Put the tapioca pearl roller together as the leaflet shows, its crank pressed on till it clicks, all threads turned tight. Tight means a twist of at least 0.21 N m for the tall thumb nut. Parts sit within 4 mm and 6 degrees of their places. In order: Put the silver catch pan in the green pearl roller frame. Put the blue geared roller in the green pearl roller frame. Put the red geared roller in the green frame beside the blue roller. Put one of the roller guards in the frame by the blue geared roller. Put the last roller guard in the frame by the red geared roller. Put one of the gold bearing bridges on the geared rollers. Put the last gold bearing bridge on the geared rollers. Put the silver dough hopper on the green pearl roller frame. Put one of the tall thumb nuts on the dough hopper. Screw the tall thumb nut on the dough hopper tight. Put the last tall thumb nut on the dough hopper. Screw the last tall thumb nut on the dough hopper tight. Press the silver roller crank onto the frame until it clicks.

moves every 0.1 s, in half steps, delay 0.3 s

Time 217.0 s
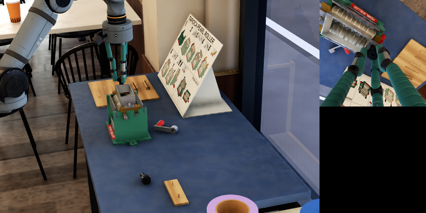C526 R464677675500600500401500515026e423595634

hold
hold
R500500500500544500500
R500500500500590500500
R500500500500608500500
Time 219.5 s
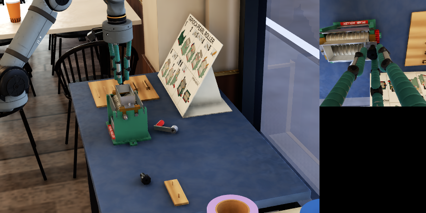C526 R464677675500600500427500569026e422594635

hold
R500500500500542500500
R500500500500586500500
R500500500500606500500
R500500500500462500500
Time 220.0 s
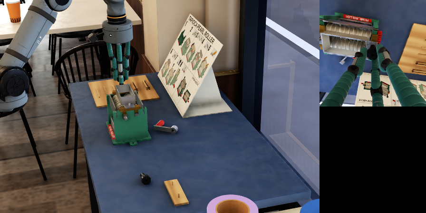C526 R464677675500600500409500541026e423594635

hold
hold
hold
hold
R500500500500540500500
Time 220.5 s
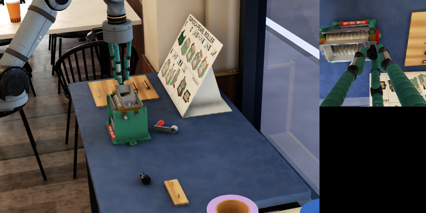C526 R464677675500600500418500557027e422593635

R500500500500584500500
R500500500500602500500
R500500500500462500500
R500500500500420500500
hold
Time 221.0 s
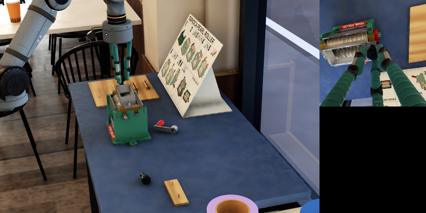C526 R464677675500600500436500576026e422593635

hold
hold
R500500500500516500500
R500500500500536500500
R500500500500548500500
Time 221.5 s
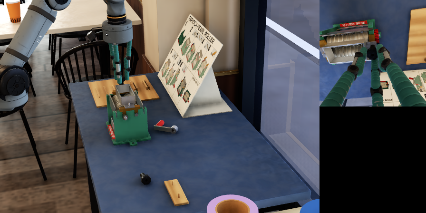C526 R464677675500600500425500566027e422593635

R500500500500546500500
R500500500500530500500
hold
hold
R500500500500504500512
